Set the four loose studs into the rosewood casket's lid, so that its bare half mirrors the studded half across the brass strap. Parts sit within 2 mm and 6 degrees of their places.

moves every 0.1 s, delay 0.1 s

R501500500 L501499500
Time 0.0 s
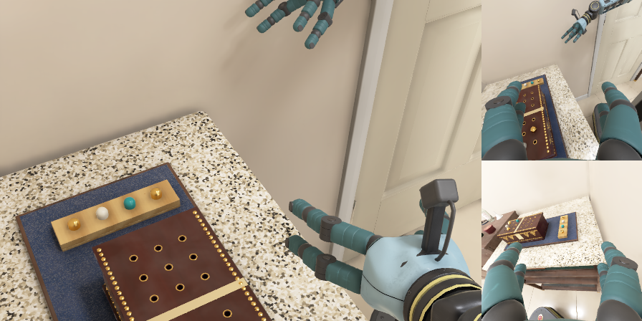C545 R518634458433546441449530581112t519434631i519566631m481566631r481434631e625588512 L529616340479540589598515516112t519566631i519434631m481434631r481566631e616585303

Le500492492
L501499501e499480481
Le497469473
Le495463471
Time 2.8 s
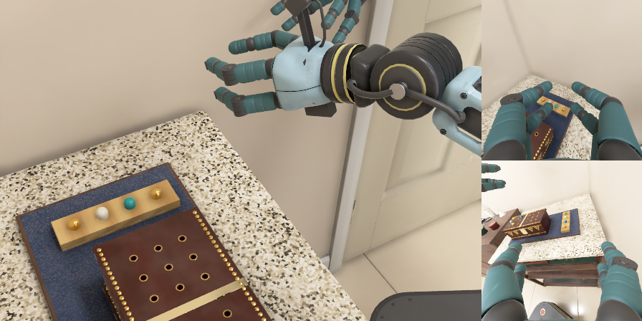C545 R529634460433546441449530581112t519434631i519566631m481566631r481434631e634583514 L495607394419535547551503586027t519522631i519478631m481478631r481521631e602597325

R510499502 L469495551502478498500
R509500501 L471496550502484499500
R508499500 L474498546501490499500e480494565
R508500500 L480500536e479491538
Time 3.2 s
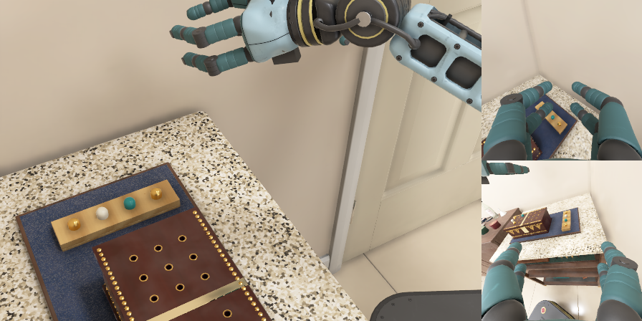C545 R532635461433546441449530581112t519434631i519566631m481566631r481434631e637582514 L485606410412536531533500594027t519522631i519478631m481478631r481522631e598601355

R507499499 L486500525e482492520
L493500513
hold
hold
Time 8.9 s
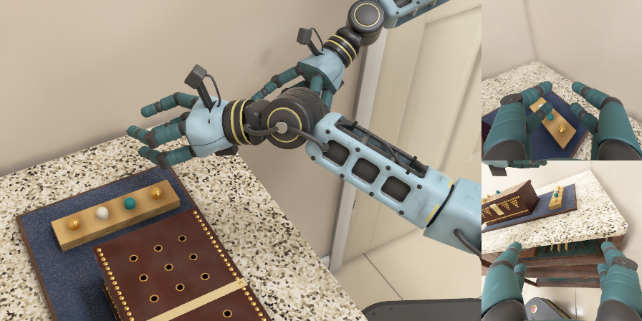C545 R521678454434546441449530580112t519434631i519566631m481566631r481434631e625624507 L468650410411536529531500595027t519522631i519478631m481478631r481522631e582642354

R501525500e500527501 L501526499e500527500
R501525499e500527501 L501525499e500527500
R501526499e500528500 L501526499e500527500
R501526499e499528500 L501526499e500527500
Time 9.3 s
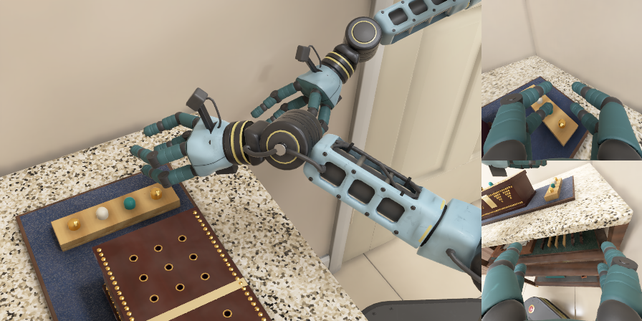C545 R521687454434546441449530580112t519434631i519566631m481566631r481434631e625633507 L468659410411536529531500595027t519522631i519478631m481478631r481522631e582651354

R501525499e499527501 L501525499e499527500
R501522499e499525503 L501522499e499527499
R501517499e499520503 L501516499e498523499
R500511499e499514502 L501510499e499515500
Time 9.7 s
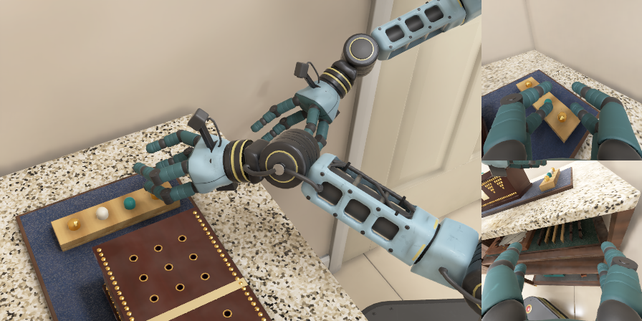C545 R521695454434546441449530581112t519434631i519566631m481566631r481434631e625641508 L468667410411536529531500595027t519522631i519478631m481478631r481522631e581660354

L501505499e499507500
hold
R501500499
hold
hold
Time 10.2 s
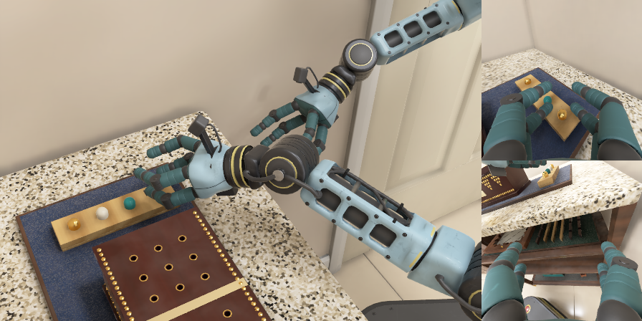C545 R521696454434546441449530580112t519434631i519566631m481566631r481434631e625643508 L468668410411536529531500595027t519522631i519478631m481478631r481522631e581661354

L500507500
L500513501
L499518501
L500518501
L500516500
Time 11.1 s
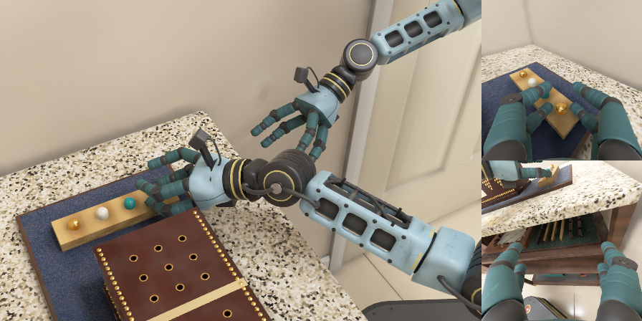C545 R521696454434545441449530580112t519434631i519566631m481566631r481434631e625643508 L468675411411535530532500595027t519522631i519478631m481478631r481521631e582661356

hold
L499503498t500496501i500506500m500506500r500495500
L499501498
L499500498t500496501i500506500r500494500
Lt500494499i500506499m500507499r500493499
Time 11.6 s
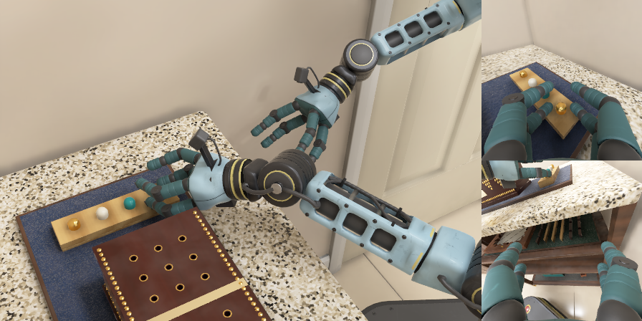C545 R521696454433545441449530580112t519434631i519566631m481566631r481434631e625643508 L468675411411535529532500595020t519519632i519483631m481479632r481521632e582661356

L499501498t500494499i500506499m500507499r500493499
Lt500494499i500506499m500507499r500493499
Lt500495500i500505500m500506499r500493499
Lt500496500i500504500m500503499
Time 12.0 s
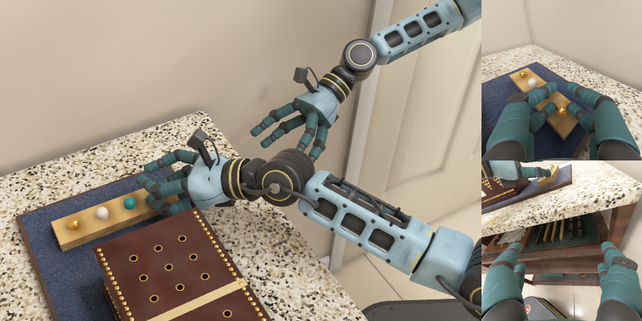C545 R521696454434546441449530580112t519434631i519566631m481566631r481434631e625643508 L467675411411536530532500595007t519512631i519489631m481485631r481517632e582661356

Lt500496500i500504500m500501499r500498499
Lt500496500i500504500
Lt500496500i500504500
Lt500499500i500499500r500497499
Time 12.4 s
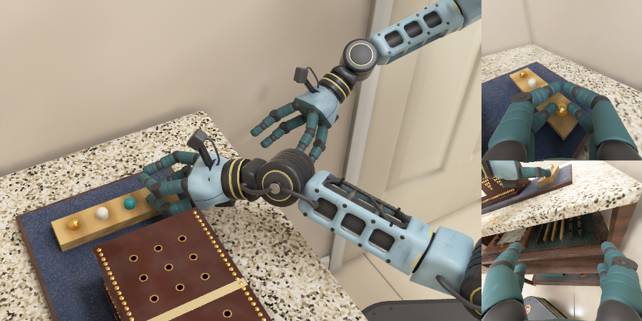C545 R521696454434546441449530580112t519434631i519566631m481566631r481434631e625643508 L467675411411536530532500595000t519508631i519493631m481485631r481517632e582661356

Lt500498499i500504498m500506498r500492498
L501500499t500495497i500509495m500511496r500487495
L501495498t500493496i500512494m500514495r500484494
L501489498t500496498i500507497m500509497r500489496
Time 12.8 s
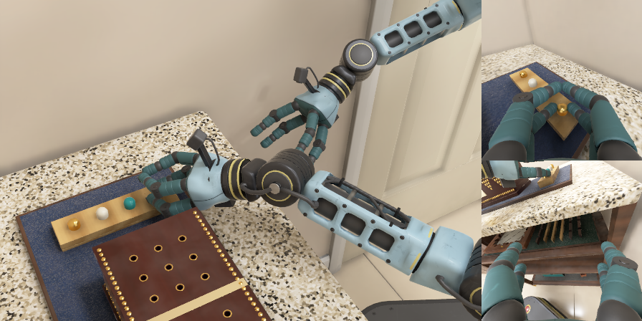C545 R521696454434546441449530580112t519434631i519566631m481566631r481434631e625643508 L467675411411536530532500595000t519506630i519494630m481486631r481516631e582661356

L501480498t500499500i500503499m500504499r500494498
L501472496t500501500i500502499e494498496
L501462489500498500500e493498494
L500455481500496500500t500499499e492498492
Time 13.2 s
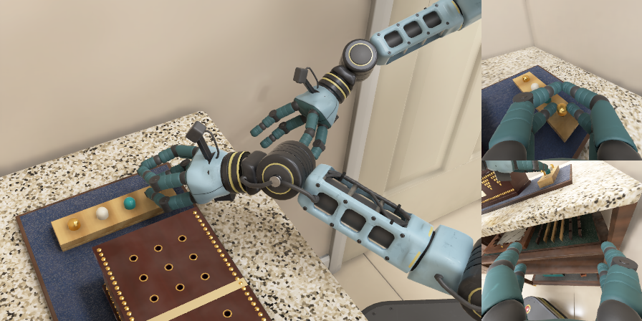C545 R521696454434546441449530580112t519434631i519566631m481566631r481434631e625643508 L467669410411536529531500595000t519507631i519494630m481486631r481515631e581661354

L500453470500494500500
L500455461500493500500
L500461452500493500500
L501467447500493501500i500503499
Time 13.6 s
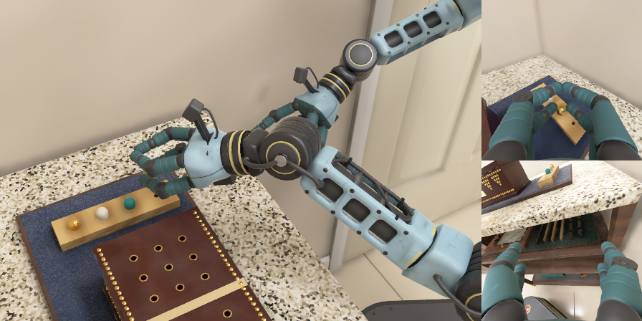C545 R521696454434546441449530580112t519434631i519566631m481566631r481434631e625643508 L467654400410536524525500597000t519508630i519494630m481485631r481515631e579661351

L500474443500493501500e499501476
L500480441500493500500e500500473
L500486441500494500500e501500471
L500492444
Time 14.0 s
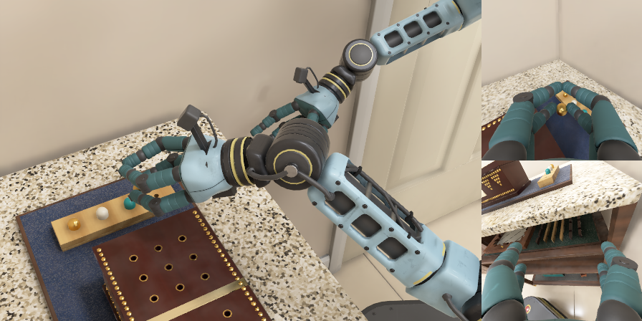C545 R521696454434546441449530580112t519434631i519566631m481566631r481434631e625643508 L466645381408536517518500598000t519508630i519494630m481485631r481515631e578661342

L500499454500497500500
L500505466
L501509480
L501510491
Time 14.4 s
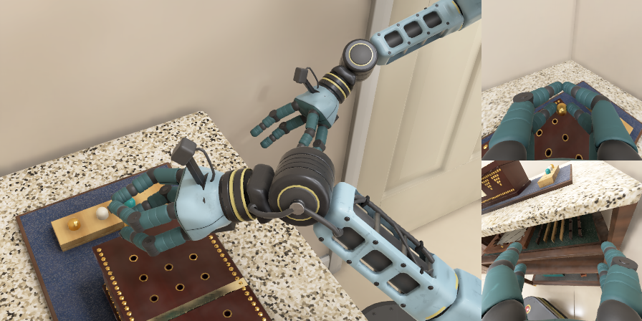C545 R521696454434546441449530580112t519434631i519566631m481566631r481434631e625643508 L466645367408536514515500599000t519508630i519494630m481485631r481515631e580661335

L501511497
L501510499
L501507499
hold
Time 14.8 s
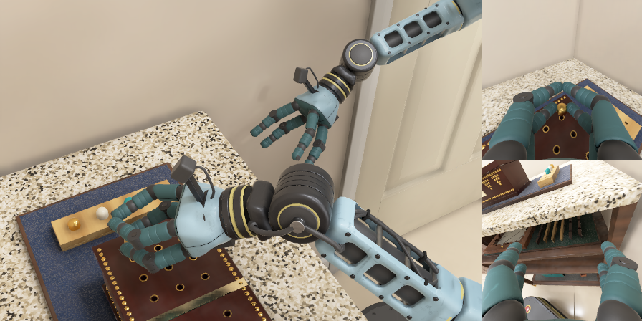C545 R521696454434546441449530581112t519434631i519566631m481566631r481434631e625643508 L466649365408536514515500599000t519508630i519494630m481485631r481515631e582662335

hold
L501500500
hold
hold
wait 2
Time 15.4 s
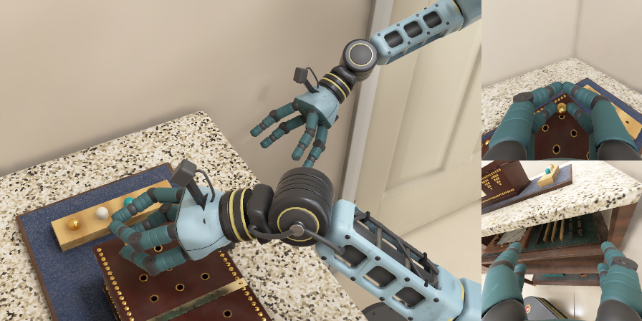C545 R521696454434546441449530581112t519434631i519566631m481566631r481434631e625643508 L466649366408536514515500599000t519508630i519494630m481485631r481515631e582662335

L501499500
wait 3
L501502500
L501506500
L501509500
L501510499
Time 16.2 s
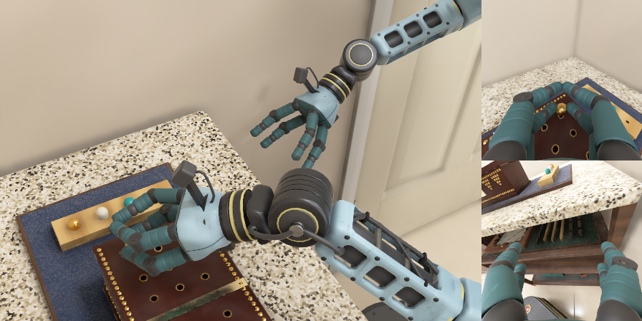C545 R521696454434546441449530581112t519434631i519566631m481566631r481434631e625643508 L466651366408536514515500599000t519508630i519494630m481485631r481515631e583662336

L501509499
L501507499
L501505499
L501505500
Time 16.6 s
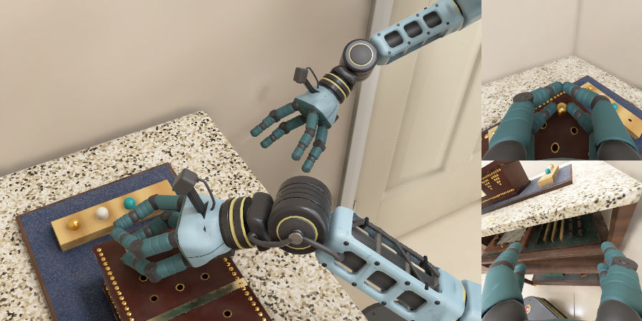C545 R521696454434546441449530581112t519434631i519566631m481566631r481434631e625643508 L466653366408536514515500599000t519508630i519494630m481485631r481515631e584662336

hold
L501502499
L501497499
L501493499
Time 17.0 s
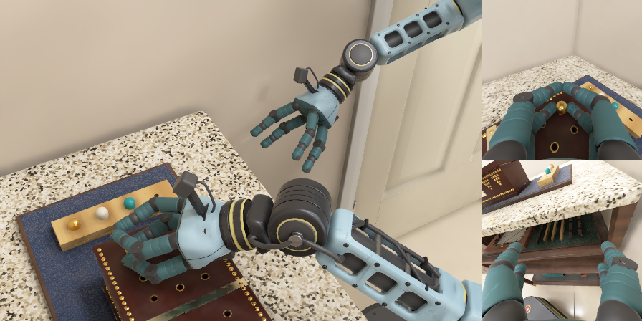C545 R521696454434546441449530581112t519434631i519566631m481566631r481434631e625643508 L466654366408536514515500599000t519508630i519494630m481485631r481515631e584663336

L501490499e496498496
L501488499
L502491499
L502494500
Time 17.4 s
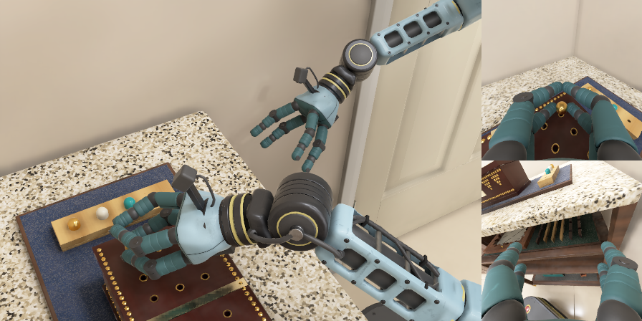C545 R521696454434546441449530581112t519434631i519566631m481566631r481434631e625643508 L466651366408536514515500599000t519508630i519494630m481485631r481515631e583662335

L502496500
hold
hold
hold
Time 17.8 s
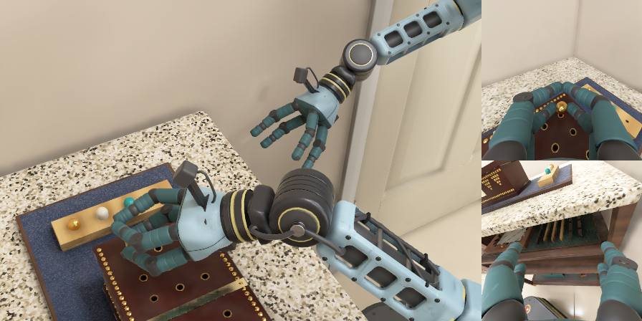C545 R521696454434546441449530581112t519434631i519566631m481566631r481434631e625643508 L466650366408536514515500599000t519508630i519494630m481485631r481515631e583662335

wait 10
L500504499
L500507499
L500510499
L501510499
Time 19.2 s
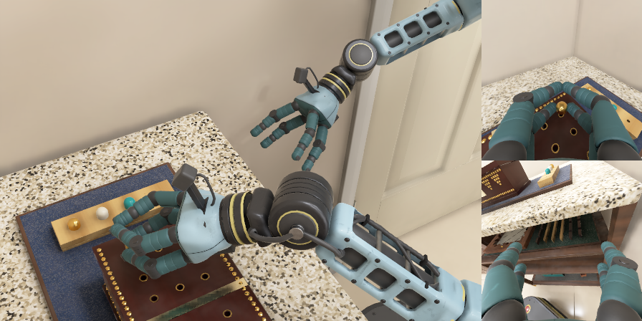C545 R521696454434546441449530581112t519434631i519566631m481566631r481434631e625643508 L466652366408536514515500599000t519508630i519494630m481485631r481515631e583662335

L501509499
L501507499
L501505499
L501505499
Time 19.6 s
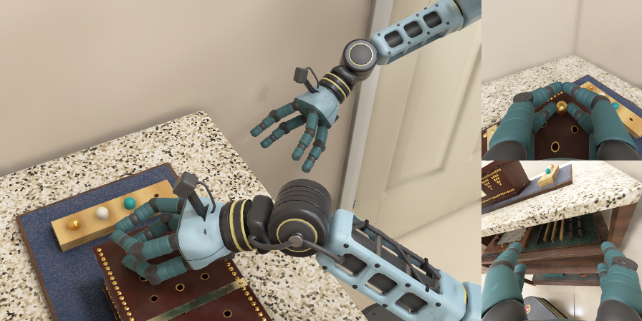C545 R521696454434546441449530581112t519434631i519566631m481566631r481434631e625643508 L466654366408536514515500599000t519508630i519494630m481485631r481515631e584662335

hold
hold
L501494500
L501488500
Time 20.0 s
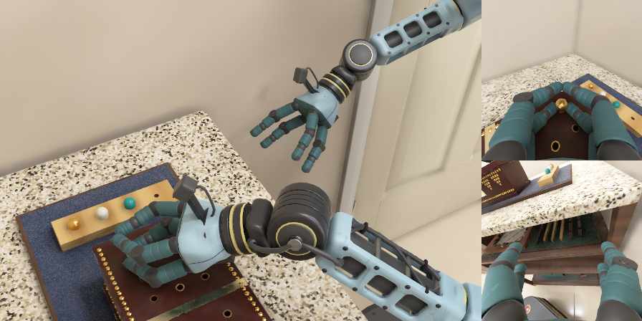C545 R521696454434546441449530581112t519434631i519566631m481566631r481434631e625643508 L466655366408536514515500599000t519508630i519494630m481487631r481513630e584663335

L501485500
L501486499
L501490499
L502494499
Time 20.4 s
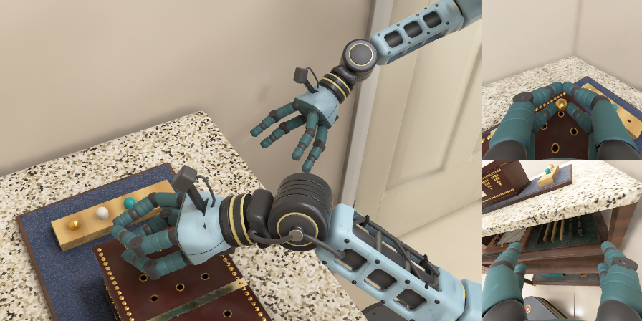C545 R521696454434546441449530581112t519434631i519566631m481566631r481434631e625643508 L466651366408536514515500599000t519508630i519494630m481487631r481513630e583662335

hold
hold
L501499499
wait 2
L501501498500500502500
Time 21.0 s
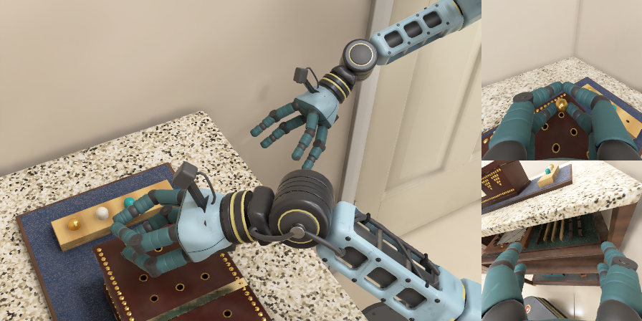C545 R521696454434546441449530581112t519434631i519566631m481566631r481434631e625643508 L466650366408536514515500599000t519508630i519494630m481487631r481513630e583662335

L501503497500500503500
L501507496500500503500
L501508496500500503500
L501509497
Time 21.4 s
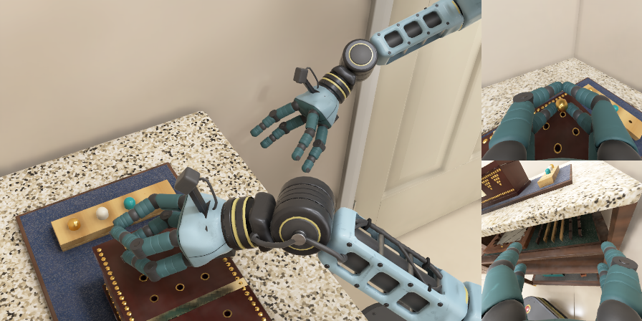C545 R521696454434546441449530581112t519434631i519566631m481566631r481434631e625643508 L466652365407533514515500599000t519508630i519494630m481487631r481513630e585663335

L501508499
L501507499
L501505500
L501504499
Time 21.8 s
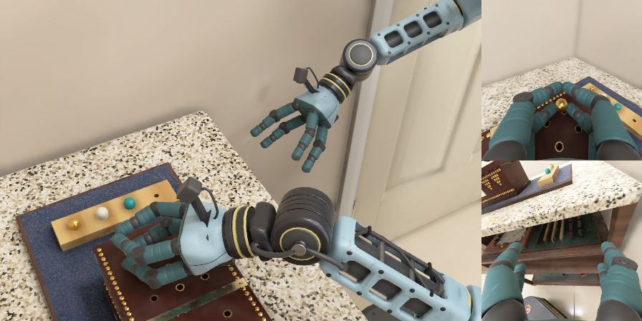C545 R521696454434546441449530581112t519434631i519566631m481566631r481434631e625643508 L466655364406533514515500599000t519508630i519494630m481487631r481513630e586663335

L501503500
hold
L501501500
hold
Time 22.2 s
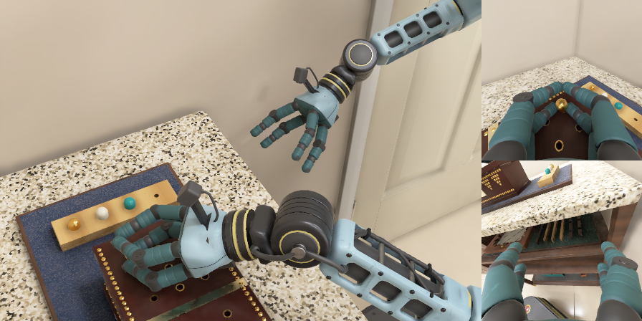C545 R521696454434546441449530581112t519434631i519566631m481566631r481434631e625643508 L466656364406533514515501599000t519508630i519494630m481487631r481513630e586663335

hold
L501499500
hold
L501498500
L501499500
L501500500
L501501500
hold
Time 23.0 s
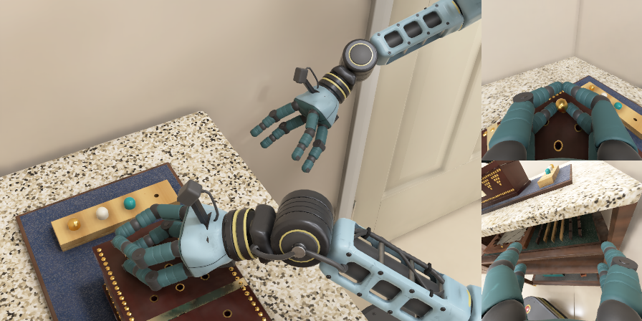C545 R521696454434546441449530581112t519434631i519566631m481566631r481434631e625643508 L466656365406532514515500599000t519508630i519494630m481487631r481513630e586663335

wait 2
Li500502499
Lt500501500i500499500m500502499r500498500
Lt500506501i500493501m500499500r500502501
Lt500509501i500489501m500496500r500504501
Lt500508501m500496500r500505501
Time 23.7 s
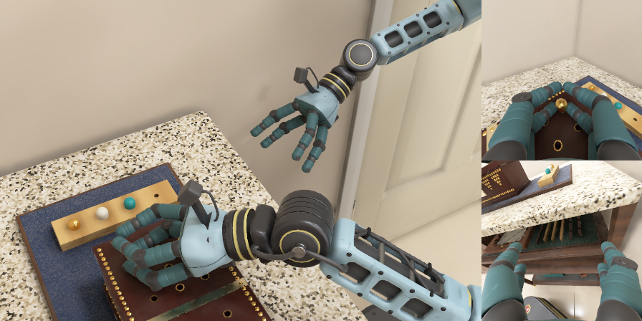C545 R521696454434546441449530581112t519434631i519566631m481566631r481434631e625643508 L466656365406532514515500599007t519512631i519489631m481485631r481513631e586663335

Lt500505500m500496500r500506500
hold
Lm500497500r500506501
Li500499500r500505501
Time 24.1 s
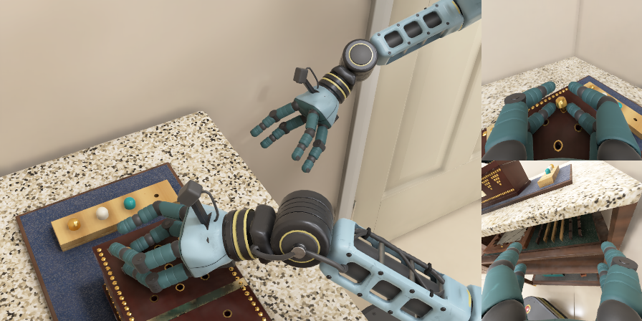C545 R521696454434546441449530581112t519434631i519566631m481566631r481434631e625643508 L466656365406532514515500599018t519517631i519483631m481482631r481517630e586663335

Lr500505501
Lm500498501
Lm500499501r500505502
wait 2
L500499500501496496500t500504500i500496500m500495500r500508501e494499506
L498498500502492492500r500509501
L496497500502487488500m500495500
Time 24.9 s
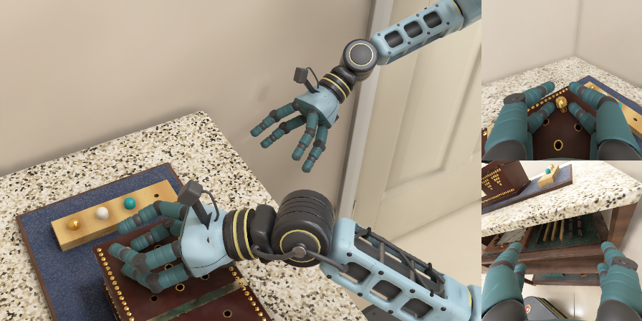C545 R521696454434546441449530581112t519434631i519566631m481566631r481434631e625643508 L466655365407534512513500599022t519519631i519481631m481480631r481521631e585663337

L496497500502484486500m500496500r500502500
L496497499503483484500m500498500r500497499
L497497499503482484500m500501500r500496499
L497497499503482484500m500501500
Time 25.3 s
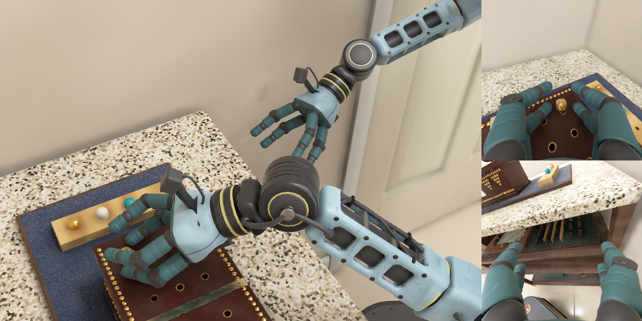C545 R521696454434546441449530581112t519434631i519566631m481566631r481434631e625643508 L464655365413549497495496600026t519521631i519479631m481477631r481525632e577661348

L497497499503482484500m500501500r500498500
L496497499503483484500
L496497499503483483500r500499500e467476519
L496497499502483483500e466474511
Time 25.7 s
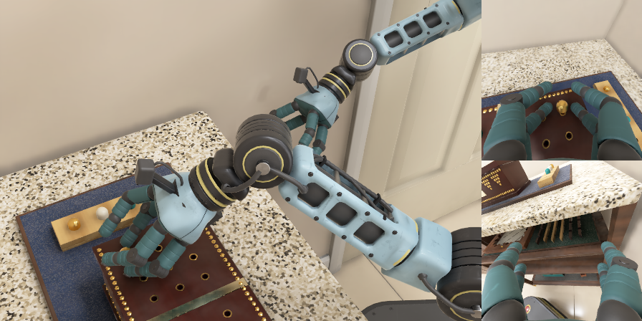C545 R521696454434546441449530581112t519434631i519566631m481566631r481434631e625643508 L463655364426565483474496597026t519521631i519479631m481478631r481522631e568654357

L497497499502483484500e466473505
L498497499501488489500
hold
hold
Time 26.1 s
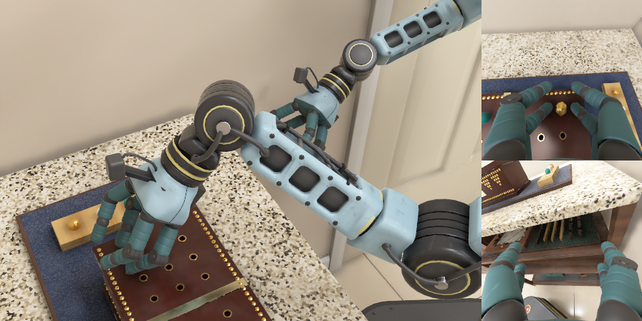C545 R521696454434546441449530581112t519434631i519566631m481566631r481434631e625643508 L462655364441576472458500591026t519521631i519479631m481478631r481522631e559647358

hold
hold
L502500499t500495500i500505500m500505500r500495500
hold
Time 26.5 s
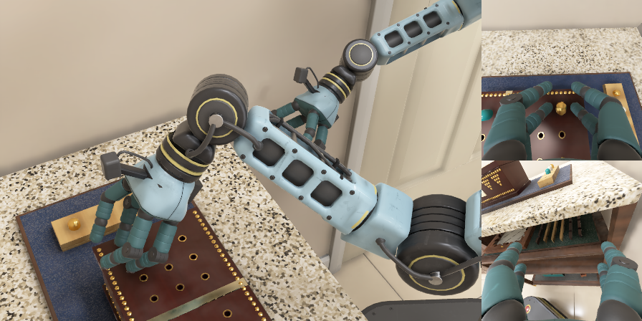C545 R521696454434546441449530580112t519434631i519566631m481566631r481434631e625643508 L462654364442577472457501590025t519521631i519479631m481479631r481521631e559647358

L503499498t500495500i500505500m500505500r500495500
L502499498t500495500i500505500m500505500r500495500
Lt500495500i500505500m500505500r500495500
Lt500495500i500505500m500505500r500495500
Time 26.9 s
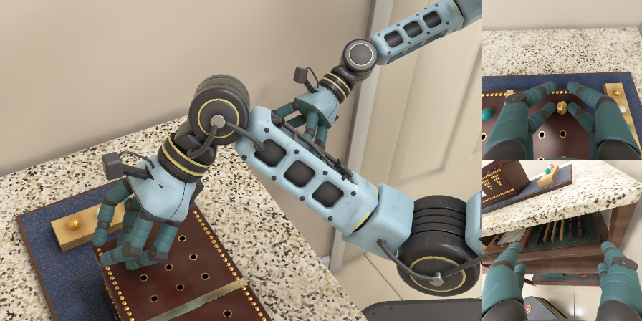C545 R521696454434546441449530580112t519434631i519566631m481566631r481434631e625643508 L463654364442577472457501590012t519514631i519485631m481484631r481516632e559647358

Lt500495500i500505500m500501500r500500499
Lt500495500i500505500m500499500r500500499
Lt500495500i500505500
Lt500495500i500505500
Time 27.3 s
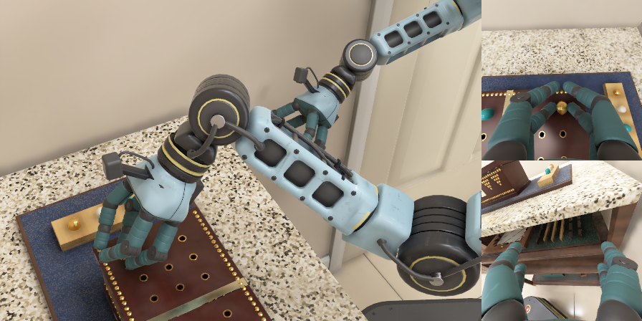C545 R521696454434546441449530581112t519434631i519566631m481566631r481434631e625643508 L463654364442577472457501590001t519508631i519491631m481484631r481517631e559647358

Lt500499500i500502500m500502500r500499500
Lt500498498i500505497m500508497r500493498
Lt500495497i500510495m500512496r500489496
L501499499500500501500t500493496i500512494m500514494r500486495
L502499500498500504500t500499499i500503498m500505498r500495498
L504499501496500508500i500502499
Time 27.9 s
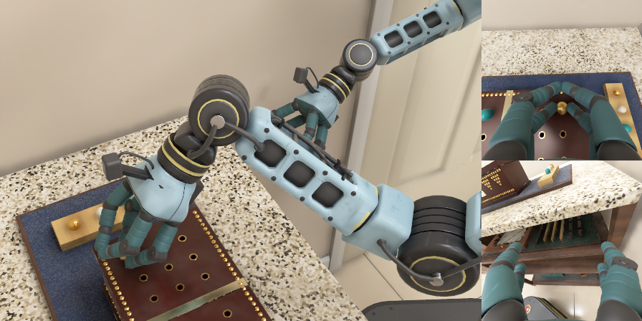C545 R521696454434546441449530580112t519434631i519566631m481566631r481434631e625643508 L462654364442576472457500590000t519506630i519494630m481486631r481515631e560648358

L505499502493500514500
L507499502491500518500i500502499
L508499503489500520500
L508499503489500521500
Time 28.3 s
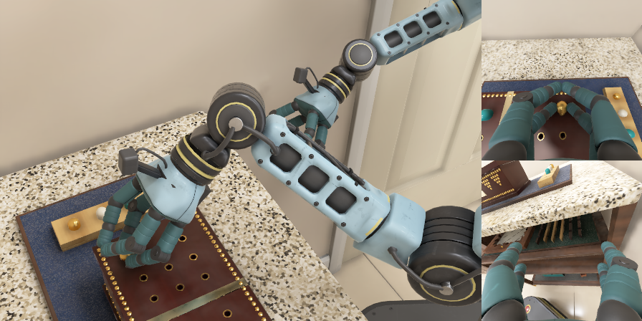C545 R521696454434546441449530580112t519434631i519566631m481566631r481434631e625643508 L464654364431564466457501590000t519507630i519493630m481486631r481515631e566654356

L508500503489500520500t500498500i500503499e522515485
L507501503490500519500m500504499r500496499e519513484
L506501503492500516500
L505501502494500513500
